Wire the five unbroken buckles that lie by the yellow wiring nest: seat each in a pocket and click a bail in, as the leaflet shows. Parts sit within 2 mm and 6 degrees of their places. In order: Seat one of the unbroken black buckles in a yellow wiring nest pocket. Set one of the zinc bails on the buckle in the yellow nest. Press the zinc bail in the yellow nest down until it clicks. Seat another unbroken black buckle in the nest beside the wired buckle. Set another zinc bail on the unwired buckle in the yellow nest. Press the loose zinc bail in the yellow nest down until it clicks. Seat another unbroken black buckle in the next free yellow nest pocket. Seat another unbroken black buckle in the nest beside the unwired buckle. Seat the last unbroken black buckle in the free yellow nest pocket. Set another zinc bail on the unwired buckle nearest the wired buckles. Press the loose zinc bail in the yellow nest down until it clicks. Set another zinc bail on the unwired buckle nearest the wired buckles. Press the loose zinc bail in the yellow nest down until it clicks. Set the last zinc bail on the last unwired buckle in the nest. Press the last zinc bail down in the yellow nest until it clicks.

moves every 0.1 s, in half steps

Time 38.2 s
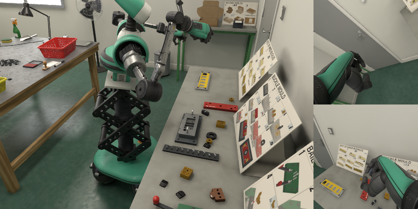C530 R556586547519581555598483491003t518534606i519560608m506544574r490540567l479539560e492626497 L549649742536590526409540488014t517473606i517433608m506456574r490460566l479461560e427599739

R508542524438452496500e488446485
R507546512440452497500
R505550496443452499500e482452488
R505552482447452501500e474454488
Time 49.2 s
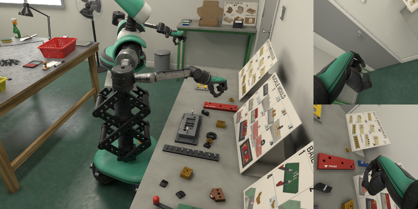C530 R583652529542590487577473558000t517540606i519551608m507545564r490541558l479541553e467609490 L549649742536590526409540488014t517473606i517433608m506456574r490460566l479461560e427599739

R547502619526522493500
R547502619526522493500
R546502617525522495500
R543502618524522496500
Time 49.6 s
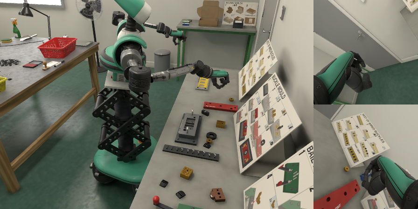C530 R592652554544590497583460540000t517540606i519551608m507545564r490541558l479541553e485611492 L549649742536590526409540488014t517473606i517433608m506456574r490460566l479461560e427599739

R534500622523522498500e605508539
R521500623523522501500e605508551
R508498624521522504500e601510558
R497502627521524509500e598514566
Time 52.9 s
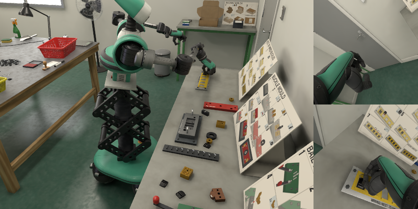C530 R591679652497599512594507468000t517540606i519551608m507545564r490541558l479541553e537627574 L549649742536590526409540488014t517473606i517433608m506456574r490460566l479461560e427599739

hold
R501498498t501502499i501498499
Rt500501500i500499500
Rt500499500i500501500
R500498500t500498500i500502500
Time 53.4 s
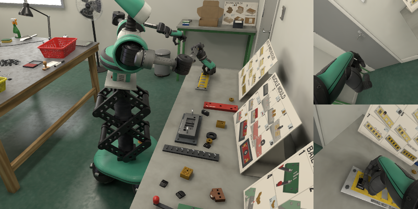C530 R591679651497599512594507468000t517539606i519551608m507545564r490541558l479541553e537627574 L549649742536590526409540488014t517473606i517433608m506456574r490460566l479461560e427599739

Rt500497500i500503500
Rt500497500i499506500m500500502r500500502l500499501
Rt500499500m500499505l500499504
Ri499503500m500499507r500497503
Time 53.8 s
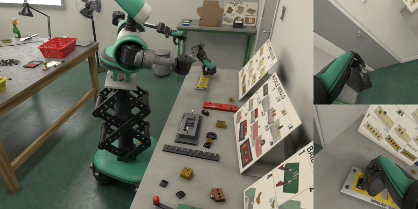C530 R591679651497599512594507468000t517536606i519557608m507544566r490541559l478540554e537627574 L549649742536590526409540488014t517473606i517433608m506456574r490460566l479461560e427599739

Rm500499507r500499505l500500503
R502498501l500500502
R503496499r500501503
R500494500m500500501r500500502l500500502
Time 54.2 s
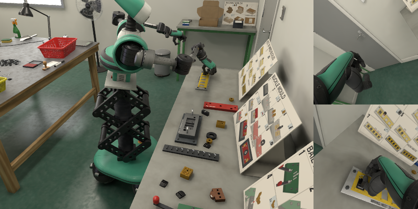C530 R592678652497599512594507468000t517537606i518557608m507543573r491540564l478540557e537627574 L549649742536590526409540488014t517473606i517433608m506456574r490460566l479461560e427599739

R498492499r500500502
R500490500500498500500
R500488500499488497500l501499501
R499486502499470494500e506488473
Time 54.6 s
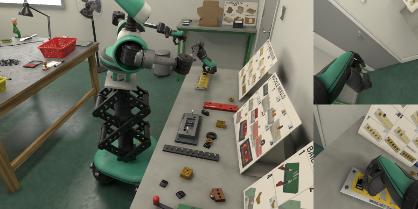C530 R592677652497599512595507471000t518537606i518557608m507543573r491540566l478540559e537626573 L549649742536590526409540488014t517473606i517433608m506456574r490460566l479461560e427599739

R497488501497446493500e508488455
R497490501497426491500e506492442
R497494501497412491500e504496438
R498494503497408491500
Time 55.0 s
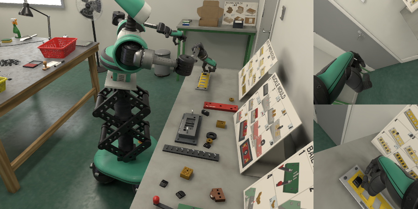C530 R591675652497600508598501518000t518537606i518557608m507543574r491540566l479539560e538624563 L549649742536590526409540488014t517473606i517433608m506456574r490460566l479461560e427599739

R498496503497406491500m499500501
R495496504495406492500
R496496502495408492500
R498496503496408495500
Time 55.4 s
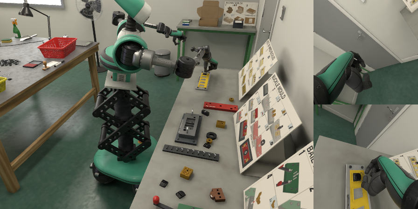C530 R590674653499600503572499569000t518537606i518557608m506543574r491540566l479539560e538624557 L549649742536590526409540488014t517473606i517433608m506456574r490460566l479461560e427599739

R498496503498420496500
R498496503498440499500e500500522
R496498502500464500500
R500498500500484500500
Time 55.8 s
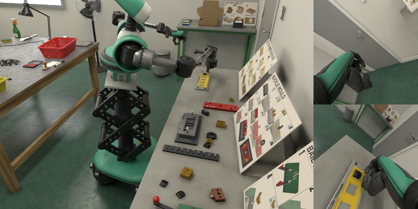C530 R590674653500600500528500596000t517537606i518557608m506543574r491540566l479539560e538625560 L549649742536590526409540488014t517473606i517433608m506456574r490460566l479461560e427599739

hold
hold
R500506500500504500500t500497500i500503500
R500512500500508500500t500495500i499504500
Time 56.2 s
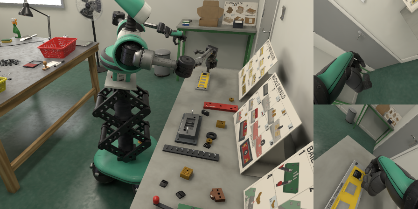C530 R590674653500600500527500596000t517536606i518558608m506543574r491540566l479539560e538625561 L549649742536590526409540488014t517473606i517433608m506456574r490460566l479461560e427599740

R498516499t500496500
R498514499
R500514500
R500516500
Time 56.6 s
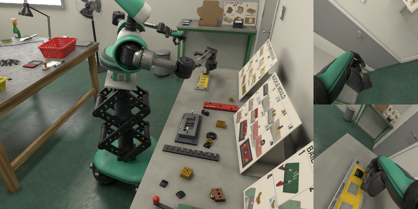C530 R590677653500600500529500596005t517533606i518561608m506543574r491540566l479539560e538627560 L549649742536590526409540488014t517473606i517433608m506456574r490460566l479461560e427599740

R500514500
R500512500
R500508500500498500500
R498508499500496500500i500501500
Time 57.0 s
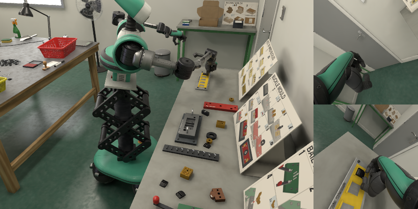C530 R590679653500600501529499596004t517533606i518561607m506543574r491540566l479539560e538628561 L549649742536590526409540488014t517473606i517433608m506456574r490460566l479461560e427599740

R498510499499494502500
R500512500497494501500
R500514500t500499501
R498520499500498500500i499502502
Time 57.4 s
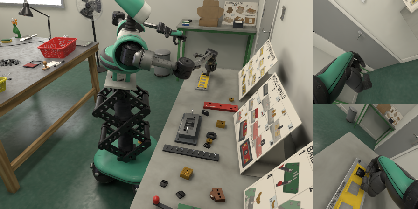C530 R590680653500600500525500597004t518533605i518561606m506543574r491540566l479539560e537628562 L549649742536590526409540488014t517473606i517433608m506456574r490460566l479461560e427599740

R499526497
R499532497i499502503
R499536497t500498502i499502503
R499540497t500498503i499502504
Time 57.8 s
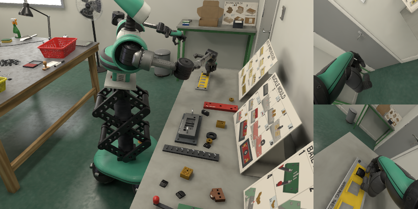C530 R590680653501600502525498597004t517533605i518561606m506543574r491540566l479539560e537629562 L549648742536590526409540488014t517473606i517433608m506456574r490460566l479461560e427599740

Ri499502503
R499538497t501502501i500499501m500500498r499500499l500500499
R499526497t500503501i500498501m500500497r500500497l500500497
R499512497
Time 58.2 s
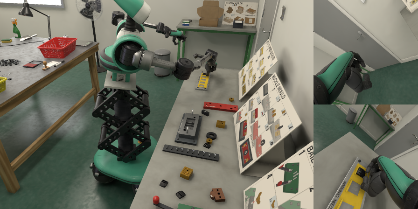C530 R590680653500600501525499597003t517534604i518560605m506543572r490540564l479539558e537629562 L549649742536590526409540488014t517473606i517433608m506456574r490460566l479461560e427599740

R500498500m500500497r500500497
R500486500t501502500i500499501m500500497r500500497l501501498
R498476499t501502500m500500497l501501498
R498468499t501500501i500501501m500500497r500501498l500501498e505478496
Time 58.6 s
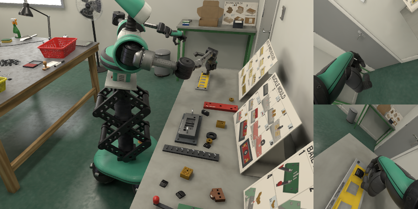C530 R590677653500600500525500597000t518536605i518559606m506543569r490540561l479540555e538628561 L549649742536590526409540488014t517473606i517433608m506456574r490460566l479461560e427599739

R498474499t500497501i500503501m500500502r500499503l500500502
R500482500500502500500
R500492500m500500506
Rr500500502l500500502
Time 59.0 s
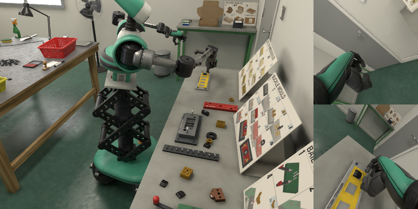C530 R590674653500600500526500597005t518533606i518562608m506543572r491539564l479540557e538625561 L549649742536590526409540488014t517473606i517433608m506456574r490460566l479461560e427599740

hold
Rl500500502
Rt500496500i499503500r500501501
R500496500t499491502i498508500l500499501
R501490498t499491500i498508500
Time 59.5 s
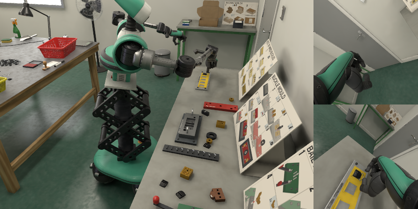C530 R590673653500600500526500597013t517527607i517567608m506543574r491540566l479539560e538625561 L549649742536590526409540488014t517473606i517433608m506456574r490460566l479461560e427599739

R500478493501502498500i499506500
R500466486502502497500
R499448468504506493500t500499500
R500434448506510490500
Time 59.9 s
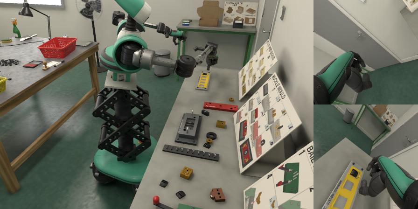C530 R590665649504600502529497596019t517523606i517571608m506543574r491540566l479539560e538622556 L549649742536590526409540488014t517473606i517433608m506456574r490460566l479461560e427599739

R502428423509514487500
R503434407509518487500e478476398
R505454392506520490500e468480394
R505474382503522492500
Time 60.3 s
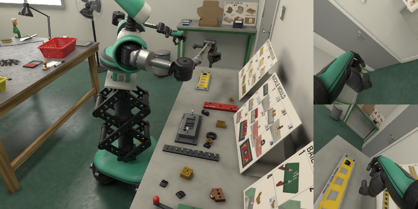C530 R591653629514599507540488591019t517523606i517571608m506543574r491540566l479539560e534618535 L549649742536590526409540488014t517473606i517433608m506456574r490460566l479461560e427599739

R507490374500524496500
R507496371500526500500
R508502370499526502500
R508502370498526499500e438490427
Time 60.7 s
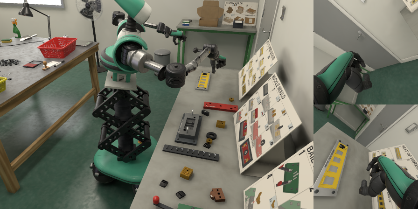C530 R593652603516599504556487582020t517523606i517571608m506543574r491540566l479539560e523618517 L549649742536590526409540488014t517473606i517433608m506456574r490460566l479461560e427600739

R508502370498526499500e433486431
R508500370499524497500
R508502370501524498500
R507500371501524498500
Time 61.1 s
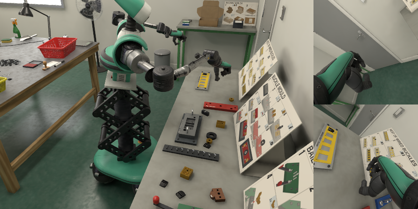C530 R594653576519598502569485571020t517523606i517571608m506543574r491540566l479539560e508616503 L549649742536590526409540488014t517473606i517433608m506456574r490460566l479461560e427599739

R504500372499526497500
R500500371498526499500
R491500373498526499500
R480500375500526500500
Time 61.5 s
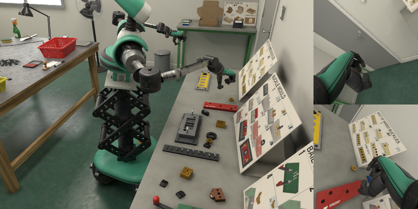C530 R593652549520598498581485557020t517523606i517571608m506543574r491540566l479539560e494613495 L549649742536590526409540488014t517473606i517433608m506456574r490460566l479461560e427599739

R469500375500526500500
R463500376499524502500
R460500377499524502500
R459500379499526502500
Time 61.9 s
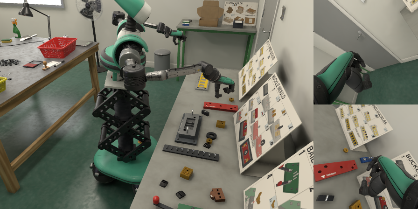C530 R586653524519598494590485541020t517523606i517571608m506543574r491540566l479539560e477608491 L549649742536590526409540488014t517473606i517433608m506456574r490460566l479461560e427599739

R459500379499526502500e431484493
R459500379497526501500e435486498
R458500378498526499500e442490501
R455500378499526502500
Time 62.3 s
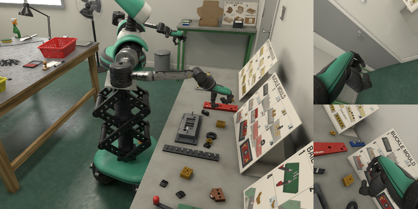C530 R577653498518598490596485524020t517523606i517571608m506543574r491540566l479539560e463605490 L549649742536590526409540488014t517473606i517433608m506456574r490460566l479461560e427599739

R450498382500524500500
R442500387499524502500
R432500392502526501500
R423500398502526501500
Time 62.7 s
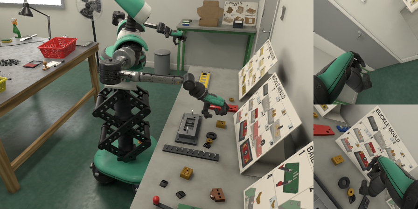C530 R564653475515598488599485506020t517523606i517571608m506543574r491540566l479539560e452602492 L549649742536590526409540488014t517473606i517433608m506456574r490460566l479461560e427599739

R419500400501526503500
R416500401502526504500
R416500401502524504500e454500516
R416500401502524501500e460506515
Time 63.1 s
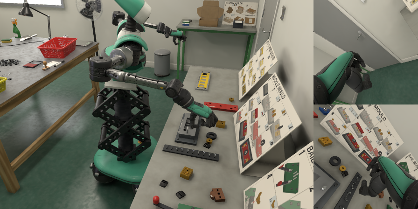C530 R546653455511598487598487488020t517523606i517571608m506543574r491540566l479539560e442601495 L549649742536590526409540488014t517473606i517433608m506456574r490460566l479461560e427599739

R418500402502526501500e468506513
R416500401501526503500
R415498403501526503500
R417500404501526503500
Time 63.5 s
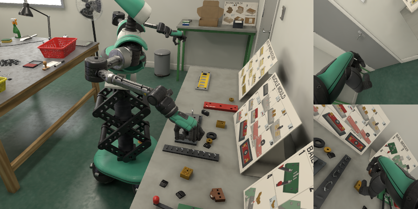C530 R529652435508599486595488470020t517523606i517571608m506543574r491540566l479539560e436602497 L549649742536590526409540488014t517473606i517433608m506456574r490460566l479461560e427600739

R422508407503524502500
R428518413505522503500
R439534425509520504500
R448550436511516505500
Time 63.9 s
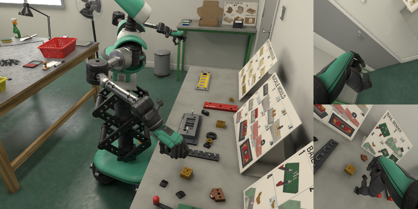C530 R514658418504600491589492455019t517523606i517571608m506543574r491540566l479539560e437604496 L549649742536590526409540488014t517473606i517433608m506456574r490460566l479461560e427600739

R457556444513512506500
R465554454513510506500
R476542468509508504500
R484526480505506503500
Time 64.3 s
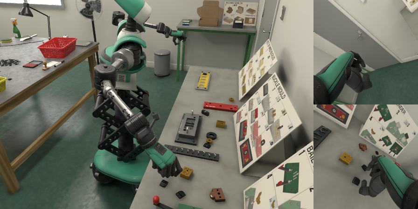C530 R508668410501600499586499449020t517523606i517571608m506543574r491540566l479539560e446609493 L549649742536590526409540488014t517473606i517433608m506456574r490460566l479461560e427600739

R491512492
hold
R498498499500502500500
hold
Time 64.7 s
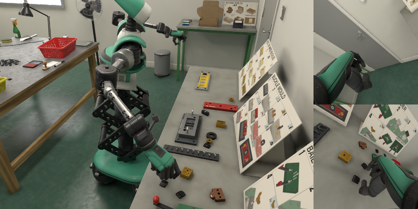C530 R507669409500600500586500448020t517523606i517571608m506543574r491540566l479539560e447610493 L549649742536590526409540488014t517473606i517433608m506456574r490460566l479461560e427600739

R500500500500500500500
hold
hold
R500506500
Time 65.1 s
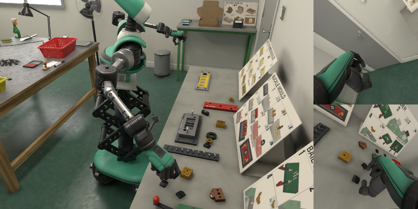C530 R507669409500600500586500449020t517523606i517571608m506543574r491540566l479539560e447610493 L549649742536590526409540488014t517473606i517433608m506456574r490460566l479461560e427600739

R499516502
R496532502500498500500
R493544503
R494548501
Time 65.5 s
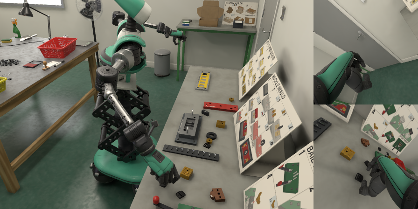C530 R506676410500600500586500449020t517523606i517571608m506543574r491540566l479539560e447612493 L549649742536590526409540488014t517473606i517433608m506456574r490460566l479461560e427600739

R496546502
R499538502
R499528502500498500500
R500516500
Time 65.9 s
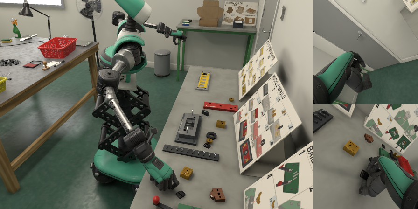C530 R506683410500600500587500450019t517523606i517571607m506543574r491540566l479539560e448615492 L549649742536590526409540488014t517473606i517433608m506456574r490460566l479461560e427600739

R500508500
hold
R500506500
hold
Ri500500501
hold
R501502503
R502500504t500499501
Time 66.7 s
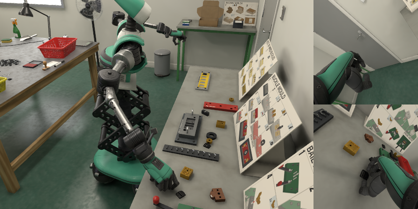C530 R506683410500600500587500450019t517523606i517571607m506543574r491540566l479539560e448615492 L549649742536590526409540488014t517473606i517433608m506456574r490460566l479461560e427600739

Ri500500501
Rt500500501
Ri500501501
R500500500
Rt500503500i500497501
Rt501505499i501495500
